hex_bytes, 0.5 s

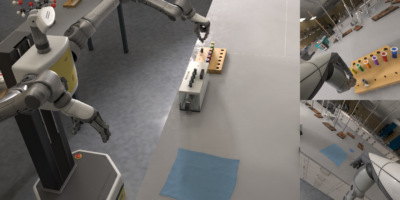R -290 880 974, 0 100 0, 96 0 -29, 104, tips 9 -10 133, 25 112 135, 7 113 135, -11 113 131. L 200 1075 1924, 0 100 -1, -100 1 6, 0, tips 17 -38 134, 18 -60 135, 7 -47 71, -11 -45 62. Base. Camera 1184, -6 61 79, 100 9 0

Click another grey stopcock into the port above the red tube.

7FA800803800800800000800800800800800800800800800800800800C7889A4228047E97D1FEC8008008008008008008017F17EA7FF7E97EF800800800
